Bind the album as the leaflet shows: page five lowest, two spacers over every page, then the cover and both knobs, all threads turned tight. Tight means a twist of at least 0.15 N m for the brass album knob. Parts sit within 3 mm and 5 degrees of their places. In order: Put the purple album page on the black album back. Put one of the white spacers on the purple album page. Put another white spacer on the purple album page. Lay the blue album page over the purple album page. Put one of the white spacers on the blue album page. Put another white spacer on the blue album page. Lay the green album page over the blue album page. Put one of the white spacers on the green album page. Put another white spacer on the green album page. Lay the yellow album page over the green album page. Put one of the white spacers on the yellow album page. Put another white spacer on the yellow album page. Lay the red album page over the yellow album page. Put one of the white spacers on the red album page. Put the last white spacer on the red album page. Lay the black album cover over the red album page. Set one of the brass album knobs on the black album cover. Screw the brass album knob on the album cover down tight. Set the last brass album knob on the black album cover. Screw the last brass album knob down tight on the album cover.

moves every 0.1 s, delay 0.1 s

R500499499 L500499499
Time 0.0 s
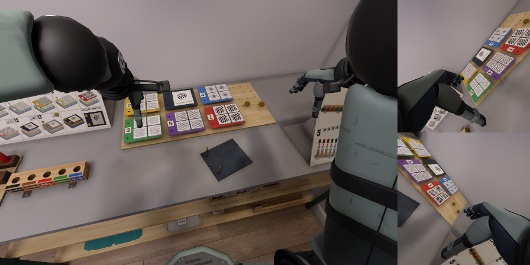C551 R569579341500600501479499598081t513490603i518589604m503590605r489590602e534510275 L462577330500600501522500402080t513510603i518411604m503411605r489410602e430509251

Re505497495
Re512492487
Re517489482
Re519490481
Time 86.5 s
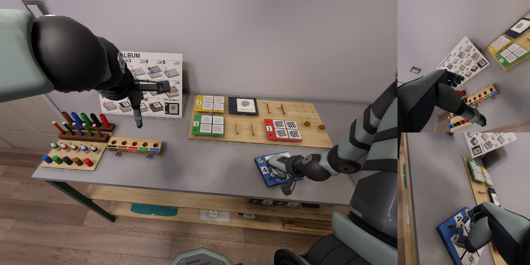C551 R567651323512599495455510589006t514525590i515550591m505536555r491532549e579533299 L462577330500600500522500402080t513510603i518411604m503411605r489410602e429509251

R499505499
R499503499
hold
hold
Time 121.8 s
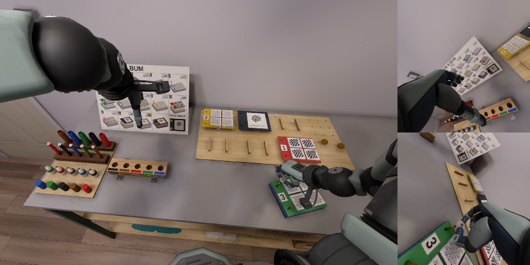C551 R572647316500600503454498589006t514525590i516551591m505537555r492532550e591534292 L462577330500600500522500402080t513510603i518411604m503411605r489410602e429510251

hold
R499501498499500500500
R498503497498500500500
R498504498
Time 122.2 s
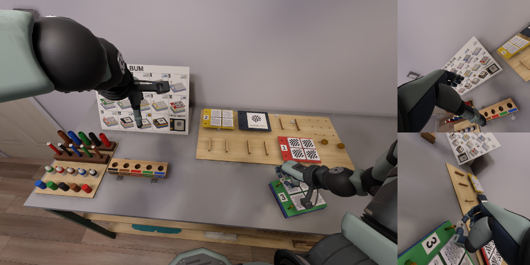C551 R572647316500600501453499588006t514525590i516551591m505537555r492532550e590534292 L462577330500600500522500402080t513510603i518411604m503411605r489410602e429509251

R498505499
R499506498
R500507498
R500510499
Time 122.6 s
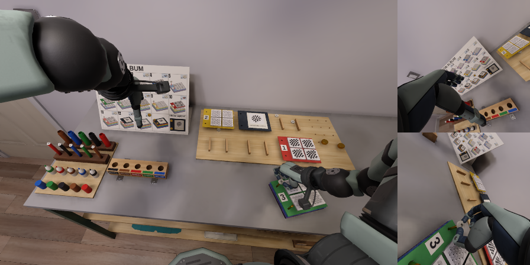C551 R572650316500600501453499588006t514525590i516551591m505537555r492532550e592537293 L462577330500600500522500402080t513510603i518411604m503411605r489410602e429509251

R499514499
R499515499
R500515499
R500511499
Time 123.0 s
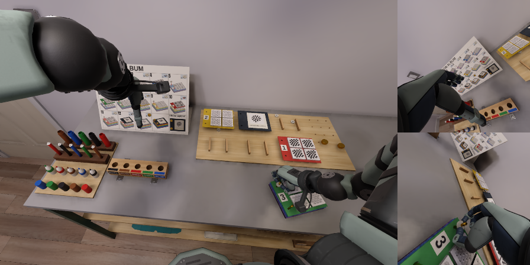C551 R572656316500600501453499588006t514525590i516551591m505537555r492532550e595544295 L462577330500600500522500402080t513510603i518411604m503411605r489410602e429509251

R499507498
hold
R500500499
hold
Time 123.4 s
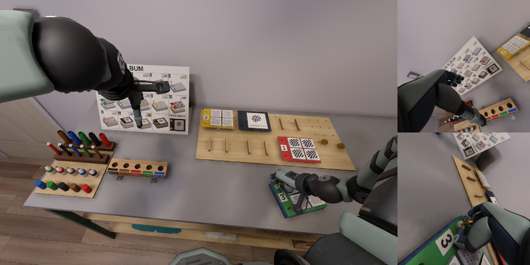C551 R572659316500600501453499588006t514525590i516551591m505537555r492532550e597546295 L462577330500600500522500402080t513510603i518411604m503411605r489410602e429509251

hold
hold
hold
R499499498
hold
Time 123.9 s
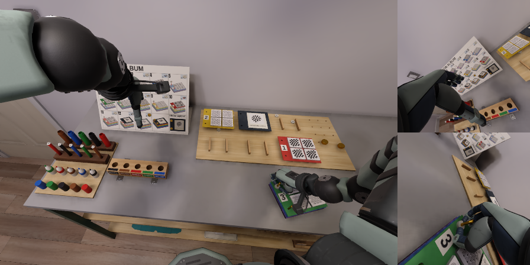C551 R572659316500600501453499588006t514525590i516551592m505537555r492532550e597546295 L462577330500600500522500402080t513510603i518411604m503411605r489410602e429509251

hold
R499500499
hold
R499499499
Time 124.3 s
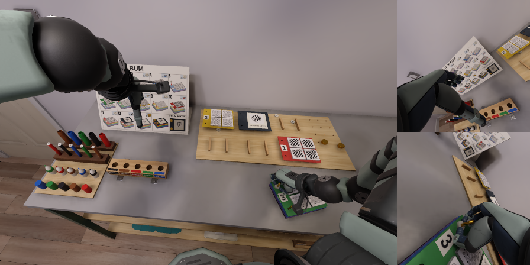C551 R572659316500600501453499588006t514525590i516551591m505537555r492532550e597546296 L462577330500600500522500402080t513510603i518411604m503411605r489410602e429509251

Ri500498500
Rt500500499i500499500
Rt500499500i500501500
hold
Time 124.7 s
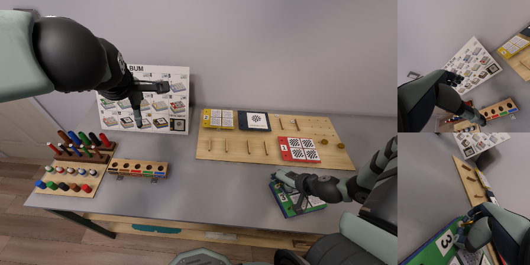C551 R571659316500600501453499588007t514525590i516551592m505537555r492532550e597546296 L462577330500600500522500402080t513510603i518411604m503411605r489410602e429509251

Rt500499500i500502500
Rt500498500
Rt499494500i499506500
Ri499508499m500500503r500501503
